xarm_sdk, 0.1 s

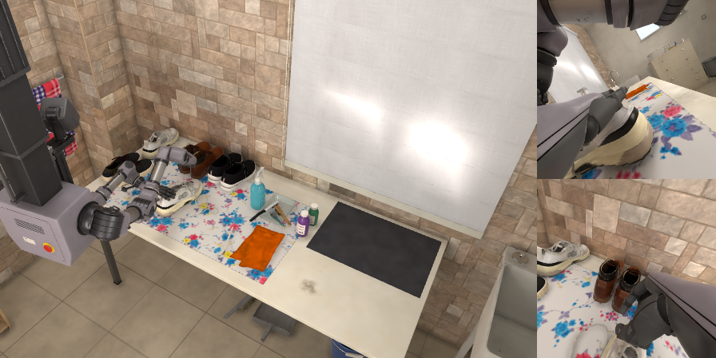R 734 -113 911, 6 34 -94, 99 -14 2, 6, tips 15 32 124, 22 61 125, 5 43 74, -11 40 66, -27 38 60. L 550 -62 788, -13 -48 -87, -3 88 -48, 29, tips 56 -104 74, 30 -142 98, 5 -153 102, -20 -145 98, -44 -122 85. Base. Camera -801 -1124 2333, 73 25 -64, 35 -94 2
right.set_servo_cartesian([733.9, -113.0, 911.5, 179.1, -20.0, 82.0])
right.set_gripper_position(50)
right.move_thumb(15.3, 31.6, 124.0)
right.move_index(21.7, 61.2, 124.9)
right.move_middle(5.0, 43.3, 74.4)
right.move_ring(-11.3, 40.0, 66.3)
right.move_little(-27.0, 37.6, 59.7)
left.set_servo_cartesian([550.4, -61.9, 788.0, -151.0, -7.4, 177.8])
left.set_gripper_position(256)
left.move_thumb(56.0, -103.8, 73.6)
left.move_index(30.1, -141.9, 97.8)
left.move_middle(5.0, -153.4, 102.2)
left.move_ring(-20.1, -144.6, 97.6)
left.move_little(-44.3, -122.2, 85.2)
base.move(0.0, 0.0, 0.0)

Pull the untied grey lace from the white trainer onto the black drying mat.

right.set_servo_cartesian([708.5, -158.6, 901.3, 183.5, -15.7, 79.0])
right.move_thumb(15.3, 32.3, 124.0)
right.move_index(21.8, 59.7, 125.2)
right.move_middle(5.0, 44.3, 74.3)
right.move_ring(-11.3, 40.0, 65.3)
right.move_little(-27.0, 37.1, 59.1)
left.set_servo_cartesian([544.8, -56.4, 772.9, -153.9, -9.8, 178.7])
left.set_gripper_position(124)
left.move_thumb(52.9, -104.8, 73.8)
left.move_index(26.1, -134.0, 105.8)
left.move_middle(5.0, -153.2, 102.6)
left.move_ring(-16.1, -134.5, 107.8)
left.move_little(-41.7, -119.7, 88.5)
base.move(0.0, -0.2, 0.0)
